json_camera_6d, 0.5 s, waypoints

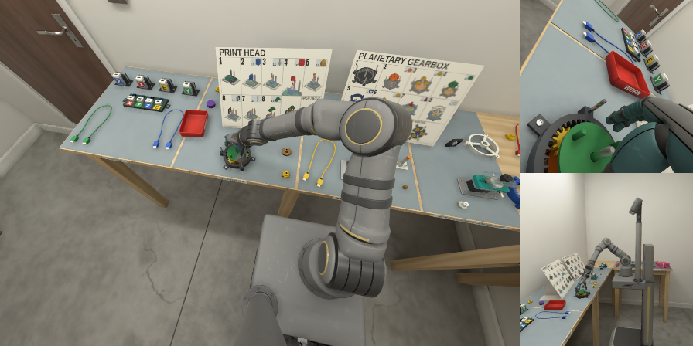R -92 -86 765, 0 45 89, -75 -59 30, 81, tips 12 -10 104, 18 88 105, 3 89 105. Base. Camera 685, 0 -46 -89
{"arm": {"position": [-0.092, -0.086, 0.765], "rotation": [-0.661, 0.670, -0.339, -0.750, -0.588, 0.301], "gripper": 0.081, "thumb": [0.012, -0.010, 0.104], "index": [0.018, 0.088, 0.105], "middle": [0.003, 0.089, 0.105]}, "base": [0.000, 0.000, 0.000]}

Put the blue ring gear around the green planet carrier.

{"arm": {"position": [-0.058, -0.069, 0.686], "rotation": [-0.661, 0.670, -0.339, -0.751, -0.588, 0.302], "gripper": 0.081, "thumb": [0.012, -0.010, 0.103], "index": [0.018, 0.088, 0.105], "middle": [0.003, 0.088, 0.105]}, "base": [0.000, 0.001, 0.000]}
